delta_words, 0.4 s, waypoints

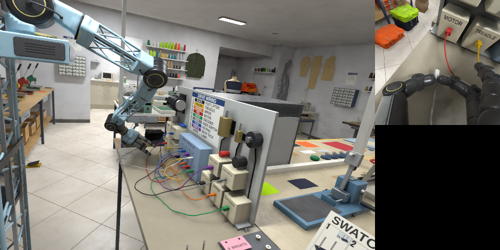R -245 520 1368, 62 66 44, 68 -16 -72, 4, tips 0 -16 160, 30 94 176, 0 11 162, -30 97 175. Base. Camera 565, 3 24 97, 99 -11 0

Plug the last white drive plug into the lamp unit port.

R up 10 tipaway 0 close 4t500511493i500498500m500483490r500495502 B500500500
